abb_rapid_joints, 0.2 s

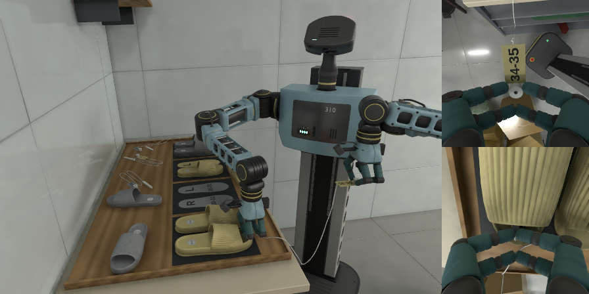R joints 83 27 -94 88 -97 83 18, 497 -82 27, 1 0 -100, -71 -70 0, 0, tips 19 -8 109, 19 9 109, -19 6 109, -19 -6 109. L joints 95 61 -77 139 -76 100 -66, 317 177 180, 2 0 -100, -81 -58 -2, 17, tips 19 16 109, 19 -16 109, -19 -6 107, -19 6 108. Torso joints 635. Base. Camera 1148 232 599, -79 -49 -37, -52 85 -3
T_ROB_R: MoveAbsJ [83.0,26.7,-93.9,87.9,-96.8,82.5,17.6], vmax, fine, tool0;
T_ROB_R: g_MoveTo 0.3;
T_ROB_R: Set_thumb [18.6,-8.0,109.3];
T_ROB_R: Set_index [18.6,8.5,109.1];
T_ROB_R: Set_middle [-18.6,6.4,108.5];
T_ROB_R: Set_ring [-18.6,-6.1,108.6];
T_ROB_L: MoveAbsJ [94.7,61.3,-76.6,138.6,-76.4,99.7,-65.6], vmax, fine, tool0;
T_ROB_L: g_MoveTo 16.6;
T_ROB_L: Set_thumb [18.6,16.4,108.9];
T_ROB_L: Set_index [18.6,-16.4,108.9];
T_ROB_L: Set_middle [-18.6,-6.0,107.4];
T_ROB_L: Set_ring [-18.6,6.2,107.7];
Set_torso [635.4];
Set_base [0.0,0.0,0.0];

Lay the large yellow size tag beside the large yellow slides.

T_ROB_R: g_MoveTo 0.6;
T_ROB_R: Set_thumb [18.6,-9.0,109.3];
T_ROB_R: Set_index [18.6,9.5,109.1];
T_ROB_R: Set_middle [-18.6,7.4,108.5];
T_ROB_R: Set_ring [-18.6,-7.1,108.6];
T_ROB_L: g_MoveTo 1.8;
T_ROB_L: Set_thumb [18.6,13.1,107.0];
T_ROB_L: Set_index [18.6,-9.5,104.9];
T_ROB_L: Set_middle [-18.6,-2.8,104.9];
T_ROB_L: Set_ring [-18.6,3.0,105.5];
Set_base [0.0,0.1,0.0];
